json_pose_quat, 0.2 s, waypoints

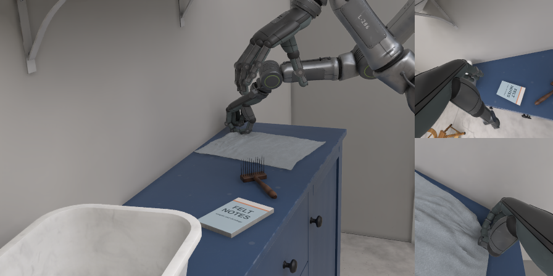R 642 -647 -4, 0 0 -100, 73 -68 0, 0, tips 21 47 127, 23 62 129, 8 51 85, -12 48 75, -25 46 69. L 709 26 330, 0 0 -100, -100 0 0, 114, tips 18 13 147, 25 -124 148, 5 -124 149, -15 -125 145, -33 -123 122. Camera 1033 1193 608, -14 -94 -31, -98 17 -6
{"right": {"position": [0.642, -0.647, -0.004], "rotation": [0.000, -0.918, -0.398, -0.002], "gripper": 0.000, "thumb": [0.021, 0.047, 0.127], "index": [0.023, 0.062, 0.129], "middle": [0.008, 0.051, 0.085], "ring": [-0.012, 0.048, 0.075], "little": [-0.025, 0.046, 0.069]}, "left": {"position": [0.709, 0.026, 0.330], "rotation": [0.000, 0.707, -0.707, -0.002], "gripper": 0.114, "thumb": [0.018, 0.013, 0.147], "index": [0.025, -0.124, 0.148], "middle": [0.005, -0.124, 0.149], "ring": [-0.015, -0.125, 0.145], "little": [-0.033, -0.123, 0.122]}}

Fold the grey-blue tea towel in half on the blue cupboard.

{"right": {"position": [0.638, -0.643, 0.013], "rotation": [0.000, -0.920, -0.392, -0.001], "thumb": [0.025, 0.069, 0.114], "index": [0.027, 0.042, 0.115], "middle": [0.007, 0.051, 0.081], "ring": [-0.012, 0.048, 0.073], "little": [-0.024, 0.047, 0.066]}, "left": {"position": [0.708, 0.026, 0.330], "rotation": [0.000, 0.707, -0.707, -0.001]}}
